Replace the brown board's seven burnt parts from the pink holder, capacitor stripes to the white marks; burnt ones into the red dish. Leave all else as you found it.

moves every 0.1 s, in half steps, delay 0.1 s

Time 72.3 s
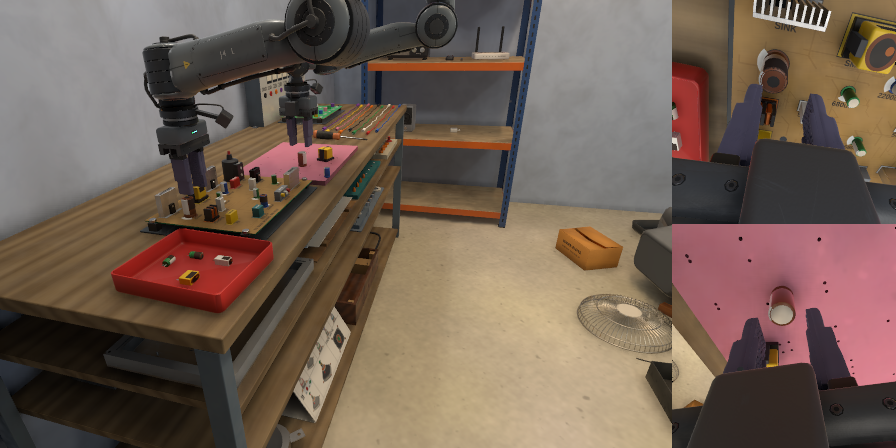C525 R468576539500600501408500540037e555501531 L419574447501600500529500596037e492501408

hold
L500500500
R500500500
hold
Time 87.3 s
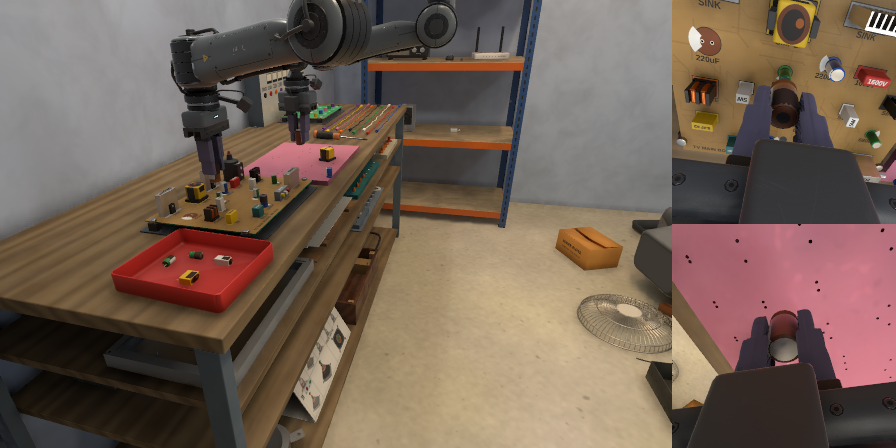C525 R468572538500600500408500539023e555501529 L428570466500600500529500596024e493501412

B498513508
B497527516
B496541524
B495550529
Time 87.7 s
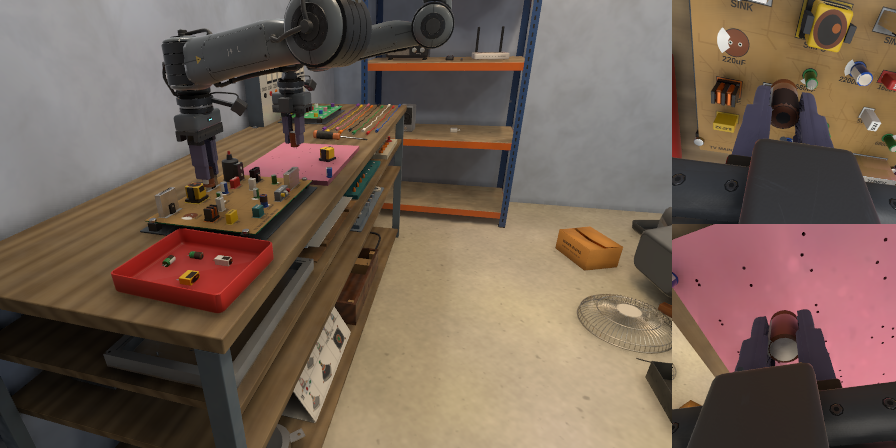C525 R461572526500600500406500535023e549501520 L424570451500600500524500597024e492501400

B493556532
B492558534
B493556533
B494550530
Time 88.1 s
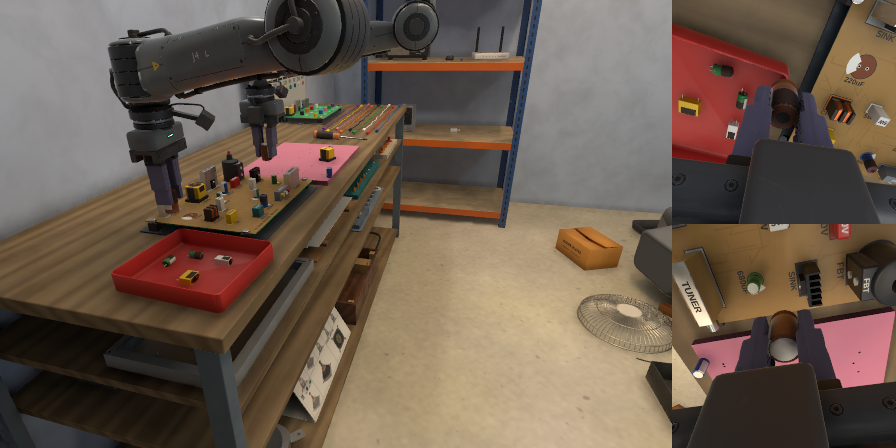C525 R447572493500600500403500525023e535501498 L418570415500600500514500599024e491501372

B495541524
B497529517
B499515509
hold
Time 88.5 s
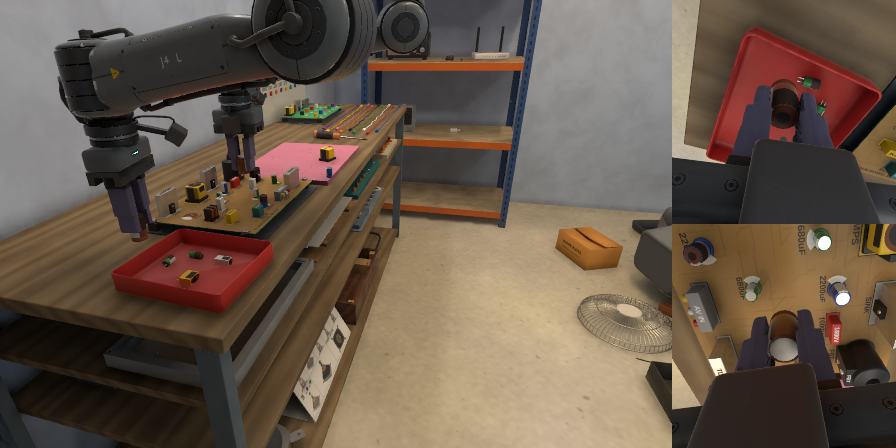C525 R441572475500600500402500520023e528501485 L416570395500600500508500600024e492501357

hold
hold
hold
hold
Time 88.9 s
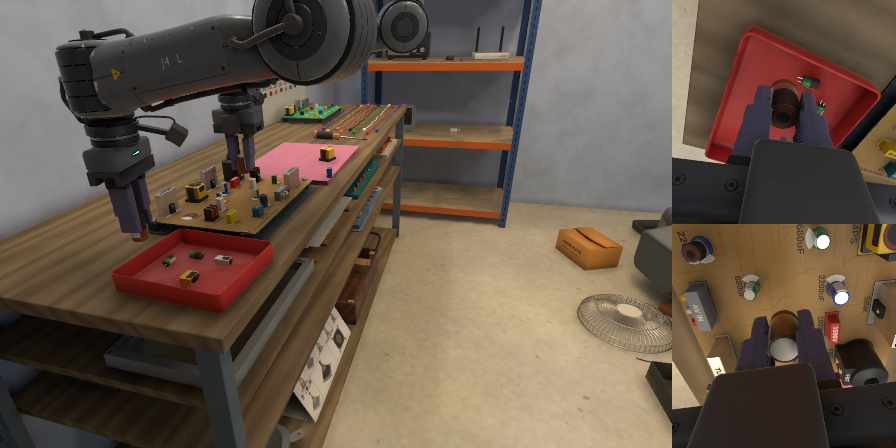C525 R441572476500600500402500520023e528501485 L416570397500600500509500600024e492501357

hold
hold
R496500493500508500500 L519500493
R489500484500520500500 L543502484
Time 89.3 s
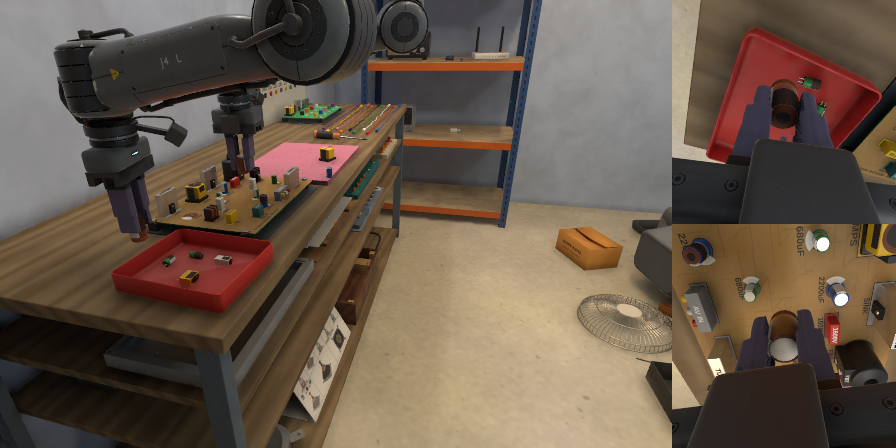C525 R440572476500600500403500522023e528501485 L418570397500600500509500600024e493501357

R479500470501538502500 L577514472
R468500459499556504500 L602528465
R462500452499564504500 L608548464
R461500451499566502500 L595562467
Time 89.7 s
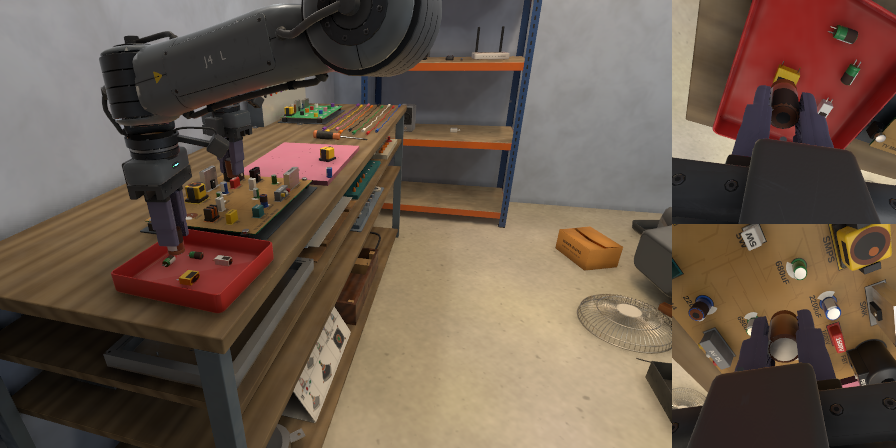C525 R434572467498600500418498558023e523501484 L438577390500600500508500600024e506497341

R459498451499566504500 L557552480
R460498453499566504500 L523532494502500499515
R460500455497566505500 L504518501
R460500453497566503500 L500508500
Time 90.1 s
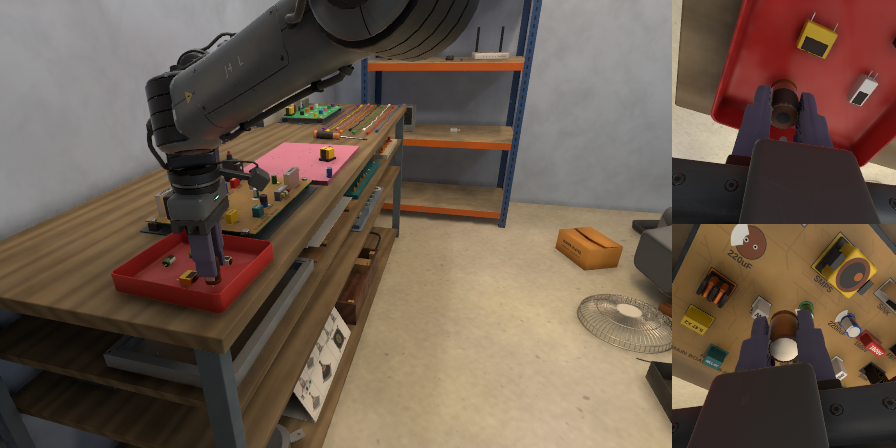C525 R425572457495600501458497591023e514501479 L446585387500600501508499600024e506494332

R464504452497564503500
R465508458497558503500 L500500500
R477522471497540503500
R487532485499520502500 L498498501
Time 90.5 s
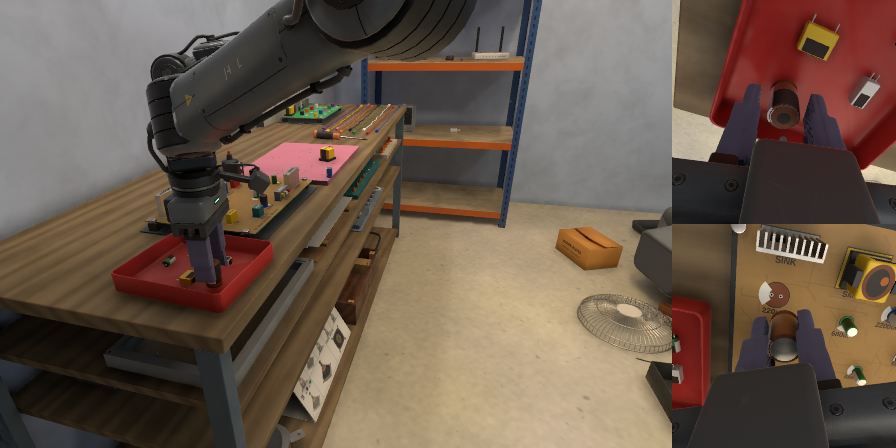C525 R418575447494600500499500600023e506499471 L446585387500600501508499600039e506494332

R496530495 L485488504
R499522498 L461470509
R501518502500500500500 L424440517
R499516502 L401420524
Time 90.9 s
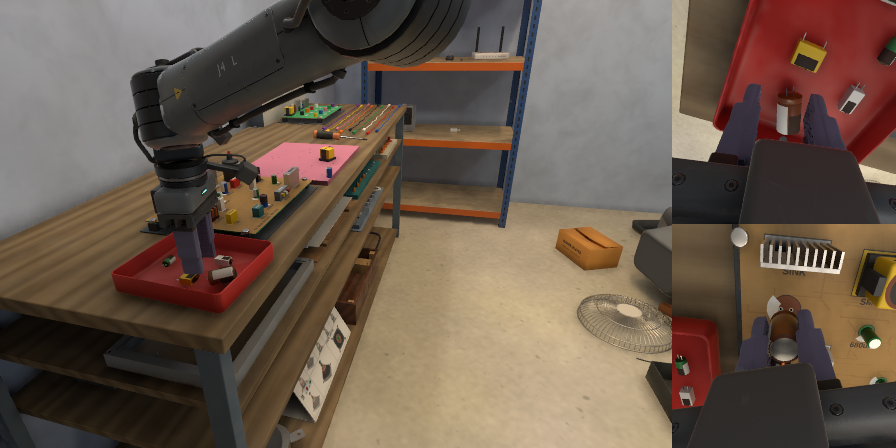C525 R418580446493600500502500600023e504498469 L437578389500600501509499600039e505497341

R499512502 L413432522
R498506501 L444456514498500501500
L474478503
R501502498
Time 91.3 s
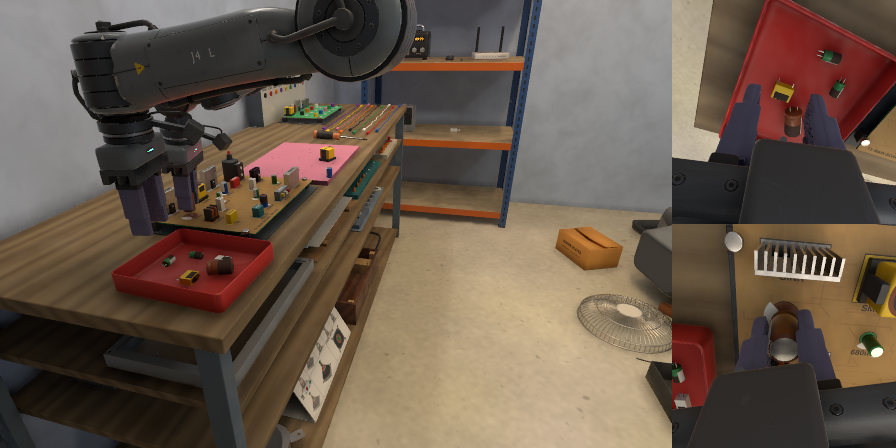C525 R418582447493600500502500600023e503498469 L423567392500600500509500600039e501501357

hold
hold
hold
hold
